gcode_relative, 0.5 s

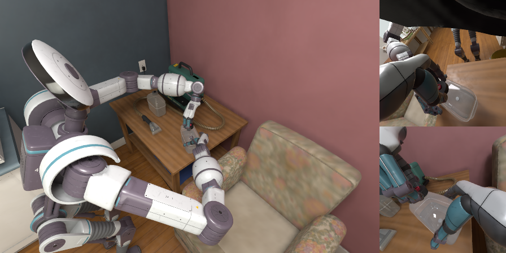R 719 -8 807, -5 79 -61, 100 6 0, 119, tips 19 -19 150, 30 131 153, 6 131 154. L 718 48 901, -1 1 -100, 84 55 0, 36, tips 15 -28 152, 30 -81 154, 5 -87 154. Base. Camera 119 -726 1797, 45 57 -68, 79 -62 0

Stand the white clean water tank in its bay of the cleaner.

T1 G91 G1 X0.0 Y0.0 Z0.0 A0.0 B0.0 C0.0 S111.9
T1 M100 (thumb) 1.6 3.2 0.5
T1 M100 (index) 0.0 -1.2 0.4
T2 G91 G1 X0.0 Y0.0 Z0.0 A0.0 B0.0 C0.0 S20.2
T2 M100 (thumb) 2.9 -0.2 0.6
T2 M100 (index) 0.6 -1.2 1.0
